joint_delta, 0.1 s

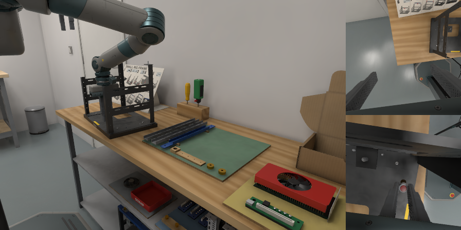R joints 76 27 -119 121 -121 68 21, 411 -106 870, 0 0 -100, -99 13 0, 20. L joints 108 68 -81 116 -72 110 -128, 472 400 1306, 0 0 -100, 0 -100 0, 128. Torso joints 867. Base. Camera -76 -1057 1219, 67 68 -31, 71 -70 0

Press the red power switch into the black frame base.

R495499498495496497498480 B500500500
